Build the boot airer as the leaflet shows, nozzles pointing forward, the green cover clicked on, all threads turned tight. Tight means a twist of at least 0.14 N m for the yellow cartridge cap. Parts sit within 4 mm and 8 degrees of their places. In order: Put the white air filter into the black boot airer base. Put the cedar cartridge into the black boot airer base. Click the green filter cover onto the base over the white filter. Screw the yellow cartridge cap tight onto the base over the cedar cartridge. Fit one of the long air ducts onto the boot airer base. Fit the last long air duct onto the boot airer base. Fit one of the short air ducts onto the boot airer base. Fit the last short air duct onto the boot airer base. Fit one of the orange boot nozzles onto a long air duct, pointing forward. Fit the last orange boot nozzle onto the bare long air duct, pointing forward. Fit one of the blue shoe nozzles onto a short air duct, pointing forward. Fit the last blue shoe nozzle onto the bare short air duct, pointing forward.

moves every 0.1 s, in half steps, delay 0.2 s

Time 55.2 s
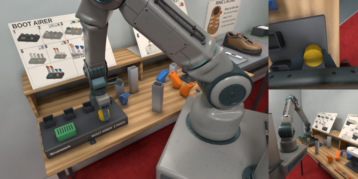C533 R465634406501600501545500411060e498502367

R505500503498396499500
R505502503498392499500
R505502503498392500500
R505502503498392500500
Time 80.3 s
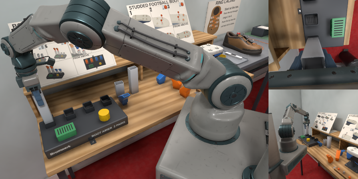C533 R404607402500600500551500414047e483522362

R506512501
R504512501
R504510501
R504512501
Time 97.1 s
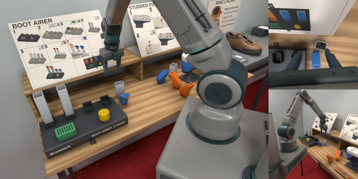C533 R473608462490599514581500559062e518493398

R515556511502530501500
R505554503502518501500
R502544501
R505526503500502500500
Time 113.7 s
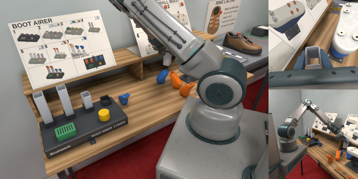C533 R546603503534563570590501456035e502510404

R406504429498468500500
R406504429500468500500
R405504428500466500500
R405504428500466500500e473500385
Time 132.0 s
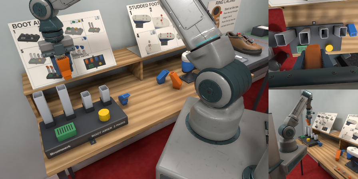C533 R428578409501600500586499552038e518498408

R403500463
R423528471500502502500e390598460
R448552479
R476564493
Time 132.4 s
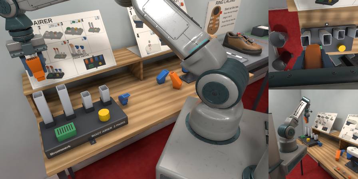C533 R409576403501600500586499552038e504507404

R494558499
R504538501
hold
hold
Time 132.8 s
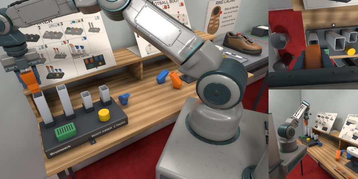C533 R404589401500600500586499551038e496517403

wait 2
R505502503
R505504503498502500500
R505508505
R505508505499502502500
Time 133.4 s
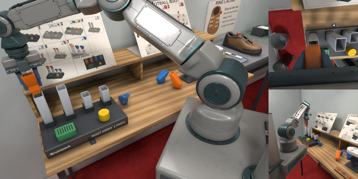C533 R404589401500600500586500551038e496517403

R505508505499502502500
R503506505499504502500
R503508505499502502500
R505510505
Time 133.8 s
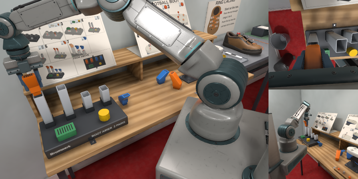C533 R404591401499600499587501549038e496517404

R507510503
R506510501
R504510501
R504510501
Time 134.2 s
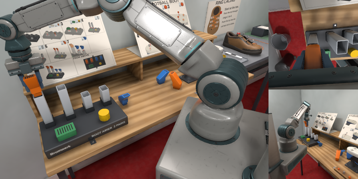C533 R404592402499600499587502549038e496517404

R506510501
R506512501
R504510501
R504510501
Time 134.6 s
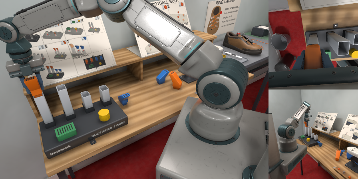C533 R404595402499600499587502549038e496518405

R504510501
R506512501
R505512503
R507512503
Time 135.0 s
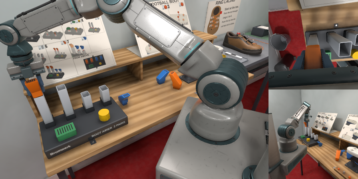C533 R404597402499600499587502549038e496519405

R507514503
R507500503
hold
R506500501
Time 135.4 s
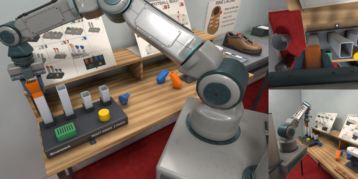C533 R404597402498600498587503549038e496519405

hold
hold
hold
R505502503500500500515
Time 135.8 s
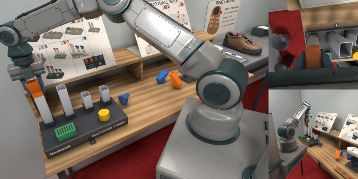C533 R404597402499600499587502549038e496519405

hold
hold
hold
R503486503
R500466510
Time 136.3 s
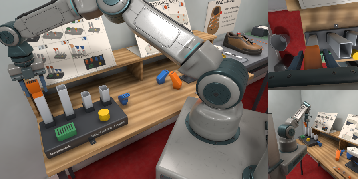C533 R404597402499600499587502549053e496519405

R499438513498504500500
R499414515498512500500
R506408515500520500503
R517422512500526500500
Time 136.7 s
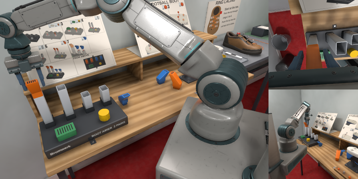C533 R403589404499600498588502547053e496518404

R535446517500534500500
R553466527500538500500
R572484535500540500500e528474508
R581498541500540500500e538470514
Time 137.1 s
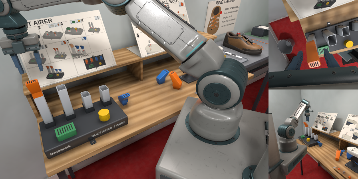C533 R408574408499600499597501525056e501510402

R588510543500542500500
R592518544500542500500
R599524545500542500500
R602526548500540500500
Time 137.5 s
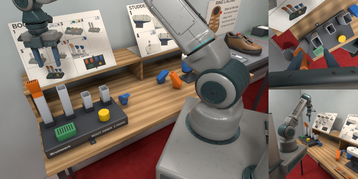C533 R424575416498600500600501496056e516498406

R602528550500540500500
R602528548498540500500e535482500
R602528548498542500500
R602528550500542498500
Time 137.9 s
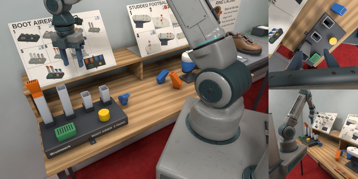C533 R444580425498600500595502467056e530490405

R602530548500540498500
R599530547500540498500
R602528548500542500500
R602528548500542500500
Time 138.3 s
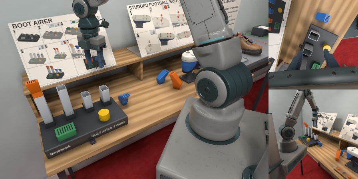C533 R462585433499600500583501445056e538486404

R602530548500540500500e521494501
R600530549498540500500
R602528550498540500500
R602528548500540498500
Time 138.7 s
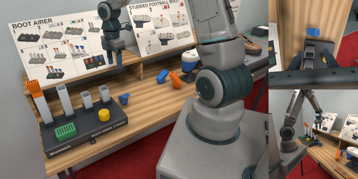C533 R484591444499600501561501421056e548483403

R599528547500542498500
R600530549500542500500
R602530550500540500500
R602530548500540500500
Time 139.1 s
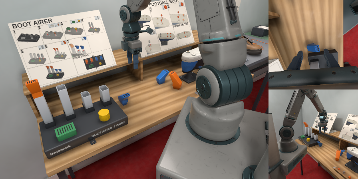C533 R504597453499600501535501406056e553482404

R599530547500540500500
R600528549500542500500e514506517
R600528549500542500500e515508519
R600530551500542500500e513510520
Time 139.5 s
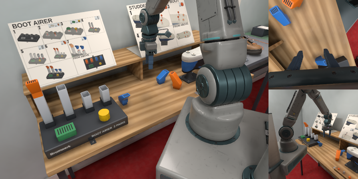C533 R524603463499600501507501400056e558483408

R598530549500540500500e509512521
R598530549500540500500e509512521
R597532547500540500500e509514522
R595534546500540500500e510516524
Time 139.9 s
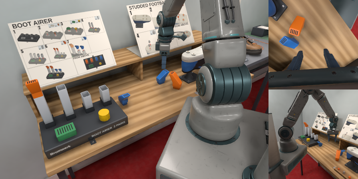C533 R541608471499600501482501402056e563486413

R581536539500536498500e505516521
R560536529500530498500e496512517
R533540517500522500500
R514548507500514500500
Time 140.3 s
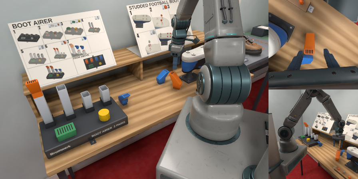C533 R560615480500600500454500411056e569492423

R502542501500508500500
R498524499
R495506497
hold
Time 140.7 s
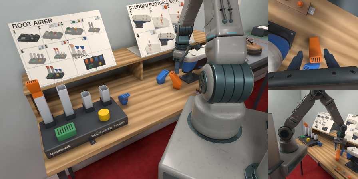C533 R562623481499600500448499415056e568496427

hold
hold
hold
R501516498500500500510
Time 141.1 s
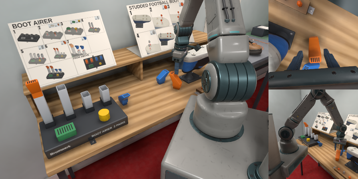C533 R561622480500600500448500414056e566495426

R501530494
R503540495
R504540499
R507540503
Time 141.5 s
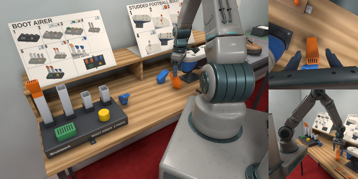C533 R560626479500600500448500414066e566496427

R505540503
R505538503
R504538501
R504540501
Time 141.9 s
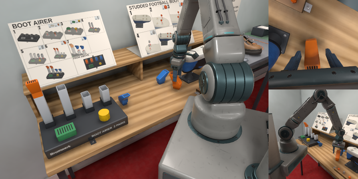C533 R560634479500600500448500415066e566502433

R502540501
R500538500
R498532500
R498522499
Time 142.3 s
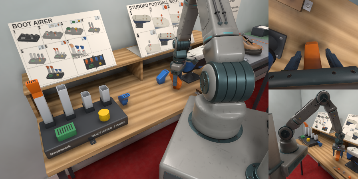C533 R561642479500600500448500415066e565507437

hold
hold
hold
hold
